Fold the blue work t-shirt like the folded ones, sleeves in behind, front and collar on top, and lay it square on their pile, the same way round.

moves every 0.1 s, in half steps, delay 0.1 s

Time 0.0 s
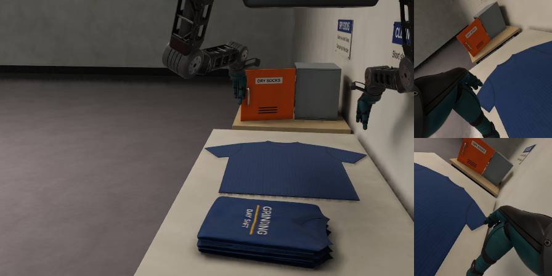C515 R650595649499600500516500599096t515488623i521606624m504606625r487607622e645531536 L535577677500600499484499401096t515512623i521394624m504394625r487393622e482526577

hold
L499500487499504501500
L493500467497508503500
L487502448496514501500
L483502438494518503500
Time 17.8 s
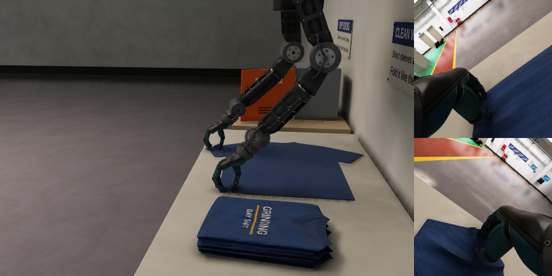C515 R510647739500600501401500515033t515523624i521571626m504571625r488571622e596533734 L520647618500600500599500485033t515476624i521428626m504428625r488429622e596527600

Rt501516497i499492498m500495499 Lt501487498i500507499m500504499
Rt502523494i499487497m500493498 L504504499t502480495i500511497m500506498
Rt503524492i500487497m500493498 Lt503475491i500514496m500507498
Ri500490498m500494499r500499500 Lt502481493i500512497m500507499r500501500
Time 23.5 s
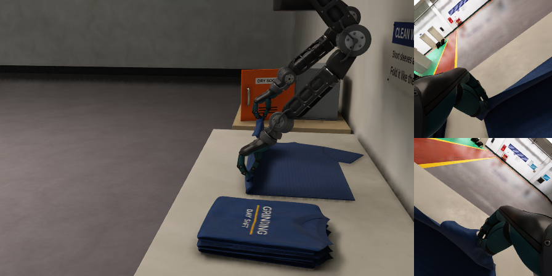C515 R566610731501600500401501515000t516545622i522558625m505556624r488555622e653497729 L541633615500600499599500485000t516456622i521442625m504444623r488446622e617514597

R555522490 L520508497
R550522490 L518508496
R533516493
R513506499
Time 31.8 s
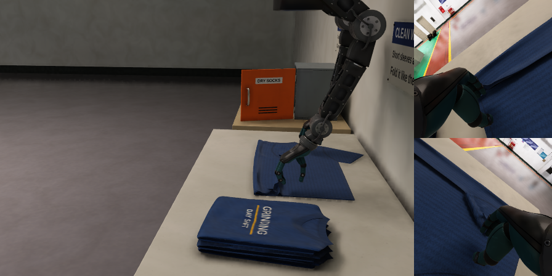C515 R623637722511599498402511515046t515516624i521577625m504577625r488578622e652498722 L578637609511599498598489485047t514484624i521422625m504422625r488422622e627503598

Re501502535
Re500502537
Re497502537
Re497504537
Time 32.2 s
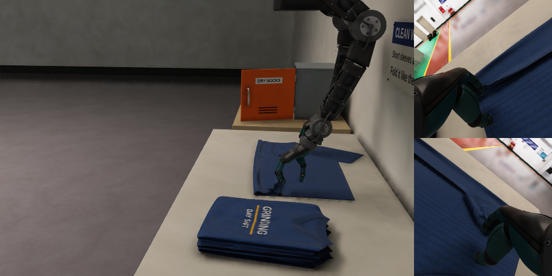C515 R623637722511599498402511515046t515516624i521577625m504577625r488578622e652498729 L578637609510599498598489485047t514484624i521422625m504422625r488422622e627503598

R501500501e494504540
Re493506541
Re490506544
Re489508545
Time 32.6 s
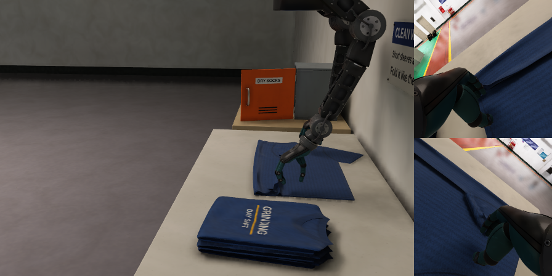C515 R623637722511599498402511515046t515516624i521577625m504577625r488578622e651499737 L578637609511599498598489485047t514484624i521422625m504422625r488422622e627503598

Re484510547
Re480512548 L500500500
Re477512548
Re473514547
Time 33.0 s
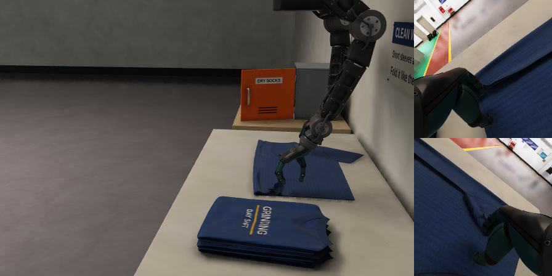C515 R623637722511599498402511515046t515516624i521577625m504577625r488578622e648501746 L578637609510599498598489485047t514484624i521422625m504422625r488422622e627503598

Re470516547
Re466516545
R499500501e463518542
R493494501e467510541 L494494500
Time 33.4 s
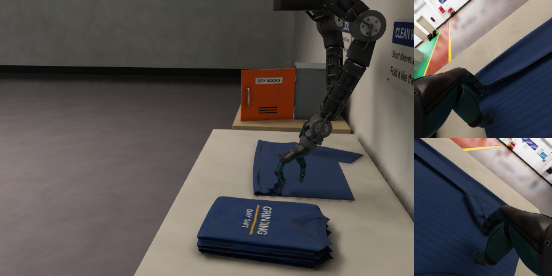C515 R623637722511599498402511515046t515516624i521577625m504577625r488578622e642504756 L578637609510599498598489485047t514484624i521422625m504422625r488422622e627503598

R484482504500500497500e483496540 L483482503500500497500
R475472503499500493500e498480535 L475472506500500494500
R466466503499500493500e504474533 L470466507499500493500
R459464501499500493500 L467464510499500493500
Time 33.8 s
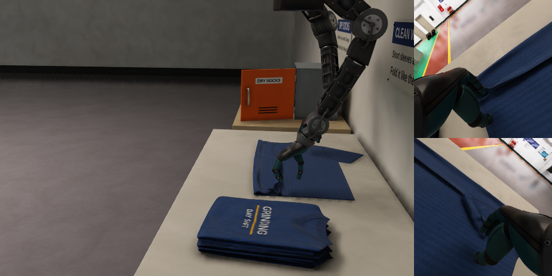C515 R621634723513599498402513515046t515516624i521577625m504577625r488578622e638503764 L575634610512599498598488485047t514484624i521422625m504422625r488422622e628502598

R455462503499500493500 L463462511499500490500
R450462501499500490500 L460460514499500490500e504492496
R443462500499500490500 L456460515499500490500
R438462497499500490500 L455460517499500490500e497500486
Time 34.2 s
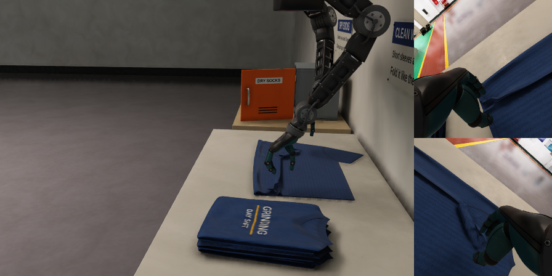C515 R612626723519598497403519515046t515516624i521577625m504577625r488578622e638498770 L568627612519598497597481485047t514484624i521422625m504422625r488422622e630499598

R434462496499500490500 L453462521499500490500e492508477
R426464494499502490500e483498523 L450462524499502490500e485514465
R421466494499502490500 L449464525499502490500e476520459
R418466491499500490500 L446464528499500490500e468526453
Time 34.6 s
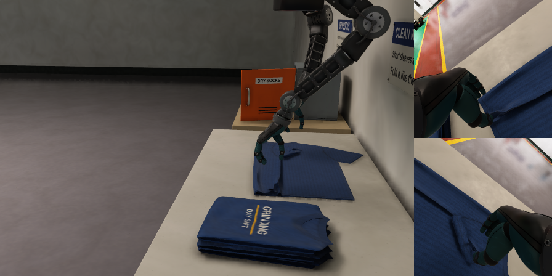C515 R599618722526597496405526515046t515516624i521577625m504577625r488578622e635497775 L559619616526597496595474485047t514484624i521422625m504422625r488422622e629500594

R415468488499500490500 L448468530499500490500e459532450
R412470486497500489500 L448470532499500490500e451536450
R408472484497500489500 L448472532499500490500e444540460
R412476486499500490500e489534475 L450474532499500490500e452538483
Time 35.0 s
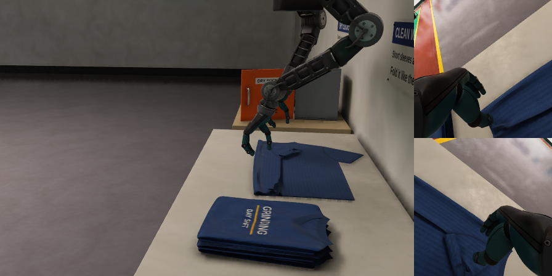C515 R582612720532594495407533515046t515516624i521577625m504577625r488578622e628500779 L548612622532594495593467485047t514484624i521422625m504422625r488422622e621506584

R445486490e520524458 L460480528500500492500
R484496496e524508468 L469484525500500492500e469528506
L476490521e470522499
L483494511
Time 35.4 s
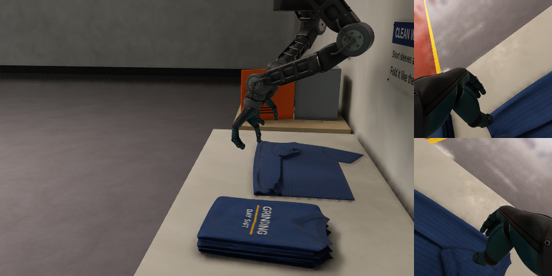C515 R570608717537593494408537515046t515516624i521577625m504577625r488578622e628505773 L540607628538592494591461486047t514484624i521422625m504422625r488422622e613513583

hold
hold
hold
hold
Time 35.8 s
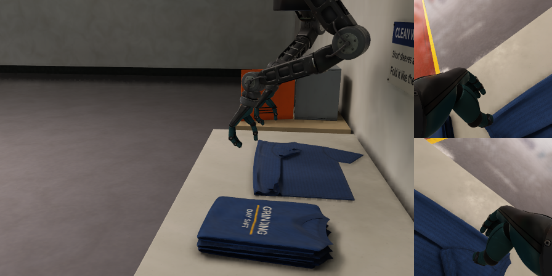C515 R570608718536593494408537515046t515516624i521577625m504577625r488578622e628505773 L538607629539592494591461486047t514484624i521422625m504422625r488422622e610515582

R494500500500500503500 L500500500
R484498499499502507500
R473496496499504513500
R463492494497506517500
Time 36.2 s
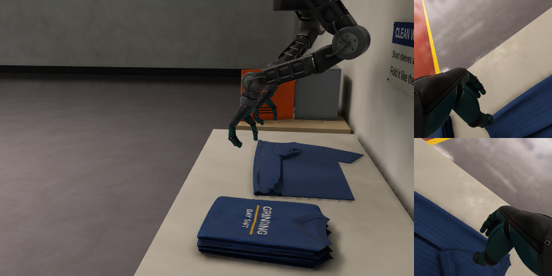C515 R569608718534594494408535515046t515516624i521577625m504577625r488578622e628505773 L538607629539592494591461486047t514484624i521422625m504422625r488422622e610515582

R452490491496506521500
R441484491494506528500e499506493
R432480488493506533500e499508493
R427474486490504535500e500508489
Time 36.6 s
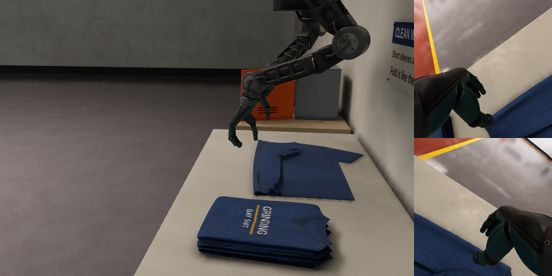C515 R559606716520597490404522518046t515516624i521577625m504577625r488578622e629506771 L538607629539592494591461486047t514484624i521422625m504422625r488422622e610515582

R421466480487504538500e501510484
R419458476486502540500e503510483
R421454471484498541500e503512480
R424448466483494542500e501512479
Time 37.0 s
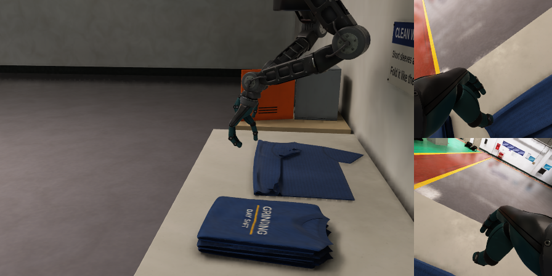C515 R542600712494598482402498520046t515516624i521577625m504577625r488578622e629508769 L538607629539592494591461486047t514484624i521422625m504422625r488422622e610515582

R429444460481492541500e503512477
R436442456479488538500e501514476
R446442452479482535500e503514475
R458446449480478531500e503514475
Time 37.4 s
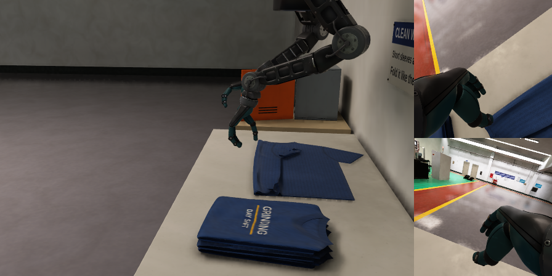C515 R527588704469590468405473517046t515516624i521577625m504577625r488578622e629511765 L538607629539592494591461486047t514484624i521422625m504422625r488422622e610515582

R469452446483474525500e501514473
R480462446486472517500e501514470
R490472448490470510500e501514470
R500484452493470504500e500514472
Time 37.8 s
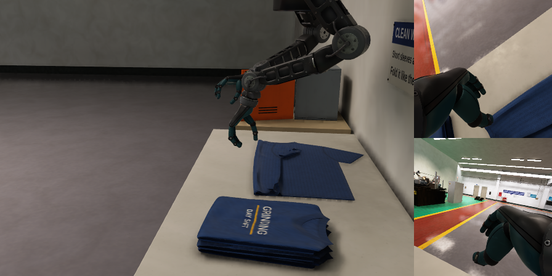C515 R520578692461578452410458505046t515516624i521577625m504577625r488578622e629513759 L538607629539592494591461486047t514484624i521422625m504422625r488422622e610515582

R507498459497470497500e499512470
R513514468503472489500e499512470
R516526479507474482500e496512473
R518536493513480476500e496512476
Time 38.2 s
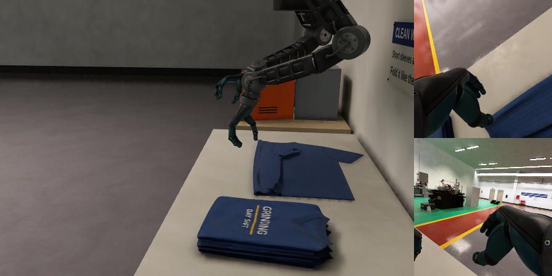C515 R521577683473578443410459487046t515516624i521577625m504577625r488578622e629516753 L538607629539592494591461486047t514484624i521422625m504422625r488422622e610515582

R521544504517486472500e497512475
R521548516521492470500e497512475
R518550527524498468500e497510472
R515550538527504468500e496508473
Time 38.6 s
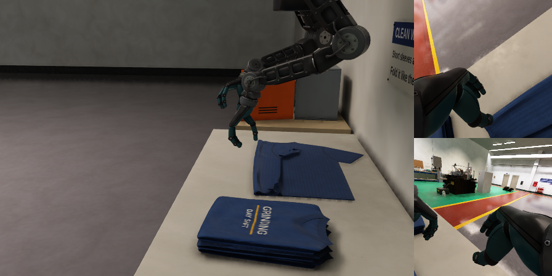C515 R526586684495586450406478473046t515516624i521577625m504577625r488578622e629518748 L538607629539592494591461486047t514484624i521422625m504422625r488422622e610515582

R515548547528508466500e496508473
R514544554528512469500e496508476
R514538557530516470500e496508476
R513532558530520473500e497506477
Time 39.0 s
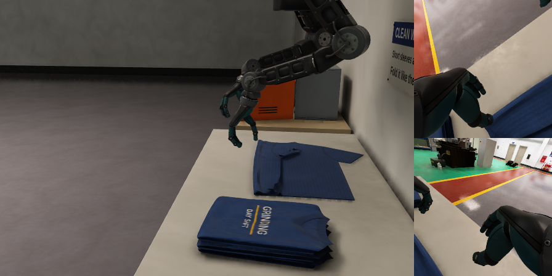C515 R530596693514593467403506476046t515516624i521577625m504577625r488578622e628520743 L538607629539592494591461486047t514484624i521422625m504422625r488422622e610515582

R510526558528522477500e497506480
R511520557527522482500e497504483
R510516552526522483500e499504484
R510510547523520486500e497504486
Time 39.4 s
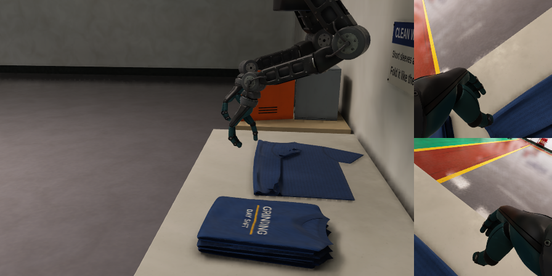C515 R533602706526595483403525494046t515516624i521577625m504577625r488578622e627521739 L538607629539592494591461486047t514484624i521422625m504422625r488422622e610515582

R507508541520516489500e496504487
R506504534516514493500e499502490
R503504525511512494500e497502492
R504502518509508494500e497502494
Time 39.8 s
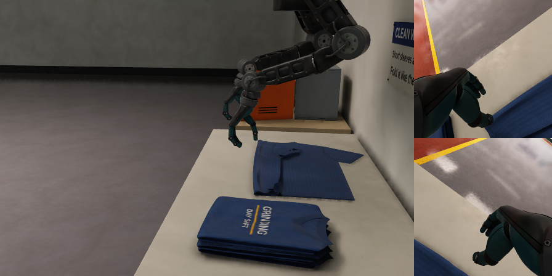C515 R535604715532594492406533510046t515516624i521577625m504577625r488578622e627522737 L538607629539592494591461486047t514484624i521422625m504422625r488422622e610515582

R501500510506504497500e499500499
hold
R500500500
hold
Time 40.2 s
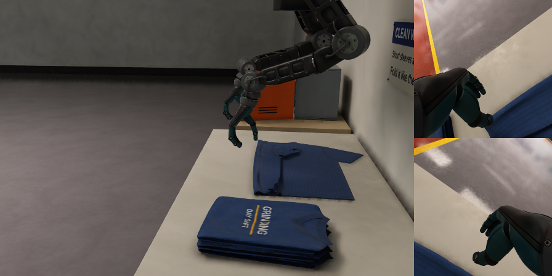C515 R535604717534594495407534515046t515516624i521577625m504577625r488578622e626522736 L538607629539592494591461486047t514484624i521422625m504422625r488422622e610515582

hold
R504514501500500503500t500502500r500496500
R508528506501500507500t501509499i500496499m500498499
R516540510501500510500t500504500i500496500m500496500 L500500500
R518546510500500511500t501509499i500495500m500497500
